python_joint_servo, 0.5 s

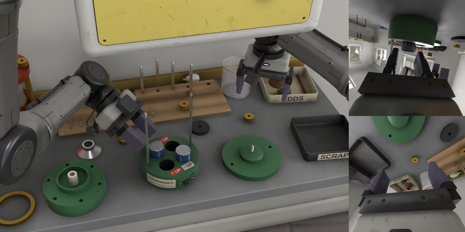R joints -21 23 -16 124 15 -96 54, 241 -239 130, 0 0 -100, 48 88 0, 94. L joints -8 14 -30 93 62 -94 -105, 195 51 78, -56 -61 -57, 75 -67 -2, 39. Torso joints 584. Base. Camera -558 140 786, 74 -16 -65, -21 -98 0
right.servo_j([-0.372, 0.399, -0.275, 2.161, 0.254, -1.676, 0.941])
right.gripper.move(0.094)
left.servo_j([-0.136, 0.244, -0.519, 1.623, 1.085, -1.637, -1.827])
left.gripper.move(0.039)
torso.move(0.584)
base.move(0.000, 0.000, 0.000)

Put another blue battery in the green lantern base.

left.servo_j([0.039, 0.472, -0.778, 1.884, 0.845, -1.821, -1.298])
left.gripper.move(0.050)
